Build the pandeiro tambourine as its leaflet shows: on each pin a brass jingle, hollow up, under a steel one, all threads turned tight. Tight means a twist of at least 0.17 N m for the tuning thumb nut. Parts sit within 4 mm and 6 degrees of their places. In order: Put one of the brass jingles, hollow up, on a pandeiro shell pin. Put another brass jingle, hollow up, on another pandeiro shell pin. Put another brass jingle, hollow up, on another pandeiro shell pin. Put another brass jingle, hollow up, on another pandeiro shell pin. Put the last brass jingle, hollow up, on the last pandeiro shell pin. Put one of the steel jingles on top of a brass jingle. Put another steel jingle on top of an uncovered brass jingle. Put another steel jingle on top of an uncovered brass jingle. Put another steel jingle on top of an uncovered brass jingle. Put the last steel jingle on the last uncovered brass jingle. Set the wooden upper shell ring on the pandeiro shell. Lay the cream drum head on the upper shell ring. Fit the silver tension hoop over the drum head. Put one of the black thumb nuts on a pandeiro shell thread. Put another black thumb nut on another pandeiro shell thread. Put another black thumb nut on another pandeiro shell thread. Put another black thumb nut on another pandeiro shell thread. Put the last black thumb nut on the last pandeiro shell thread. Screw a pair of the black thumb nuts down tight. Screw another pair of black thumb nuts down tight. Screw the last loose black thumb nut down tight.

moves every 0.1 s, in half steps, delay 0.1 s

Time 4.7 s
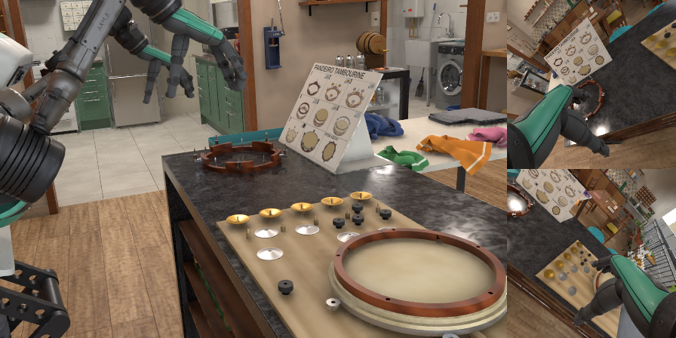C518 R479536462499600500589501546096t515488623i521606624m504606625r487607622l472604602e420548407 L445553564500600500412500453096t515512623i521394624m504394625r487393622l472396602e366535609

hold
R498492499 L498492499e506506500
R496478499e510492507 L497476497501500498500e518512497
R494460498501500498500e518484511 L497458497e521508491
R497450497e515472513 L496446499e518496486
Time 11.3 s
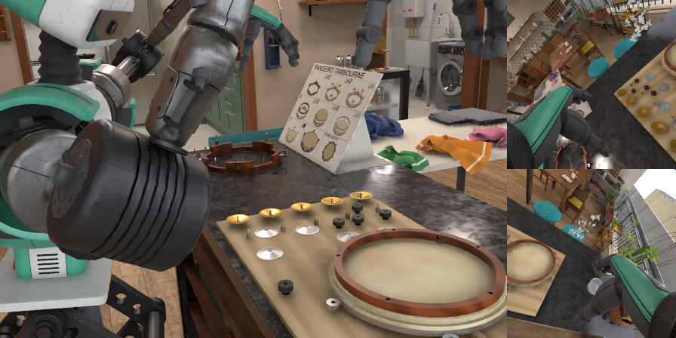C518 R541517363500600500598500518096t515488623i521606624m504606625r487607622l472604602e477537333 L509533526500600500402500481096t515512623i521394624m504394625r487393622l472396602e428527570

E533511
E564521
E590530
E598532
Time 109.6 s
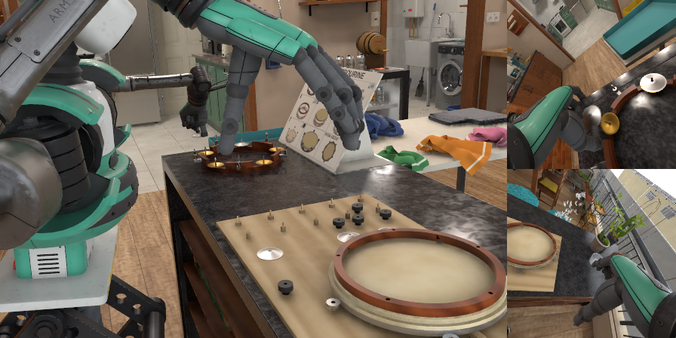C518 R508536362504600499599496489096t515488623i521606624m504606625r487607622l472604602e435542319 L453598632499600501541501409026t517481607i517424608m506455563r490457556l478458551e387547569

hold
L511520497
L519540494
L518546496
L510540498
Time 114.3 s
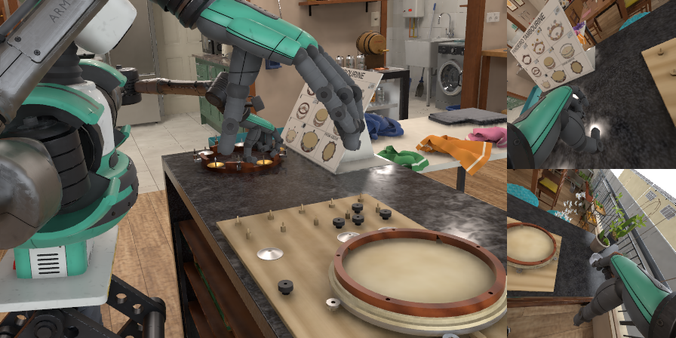C518 R508536362504600499599496489096t515488623i521606624m504606625r487607622l472604602e435542319 L504595542500600501424500435031t516485608i516421608m506457574r490460566l479461559e414547574

L519500399500536500500e561496496
L513500398500538500500
L507500397498538499500
L498502397498536499500
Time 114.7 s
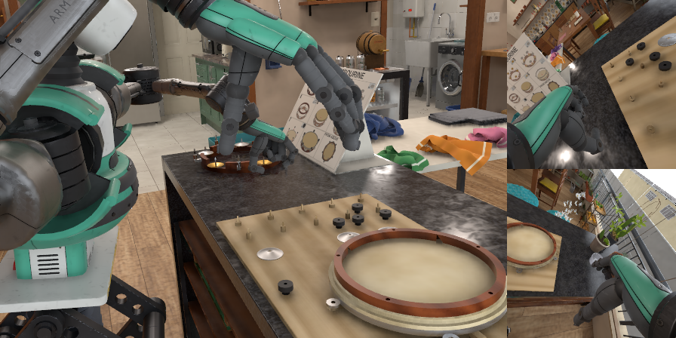C518 R508536362504600499599496489096t515488623i521606624m504606625r487607622l472604602e435542319 L509595520500600501409500459031t516485608i516421608m506457574r490460566l479461559e428547573

L490500395500536500500
L484500394500536500500e564496477
L482502393497536501500e564496473
L479502394497538501500e565498467
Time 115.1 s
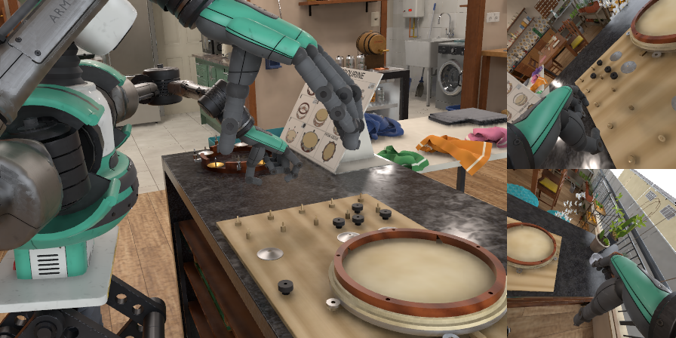C518 R508535362504600499599496489096t515488623i521606624m504606625r487607622l472604602e435542319 L507595497500600501401500485031t516485608i516421608m506457574r490460566l479461559e442547568

L479504394498538499500e568502461
L483506396498536499500
L490514404500534500500
L496522414500532500500
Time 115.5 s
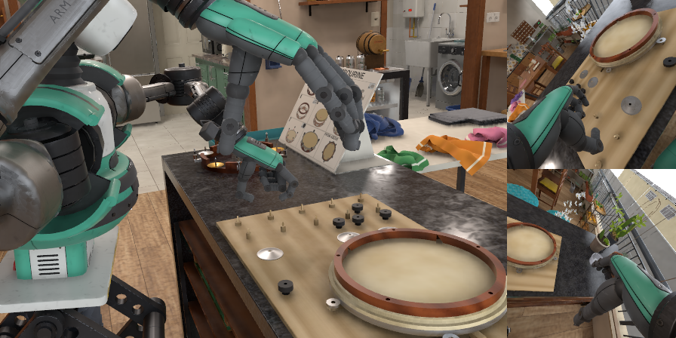C518 R508536362504600499599496489096t515488623i521606624m504606625r487607622l472604602e435543319 L503596474500600500401500513031t516485608i516421608m506457574r490460566l479461559e457547560

L502526431497528501500
L505524453497520501500
L505518473498512499500e514502487
L503508490e505496496
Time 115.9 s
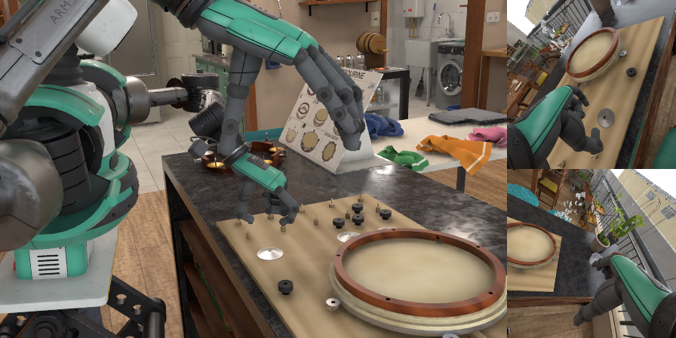C518 R508536362504600499599496489096t515488623i521606624m504606625r487607622l472604602e435542319 L503601458500600501405499533031t516485608i516421608m506457574r490460566l479461559e467551551

hold
hold
hold
L500500500
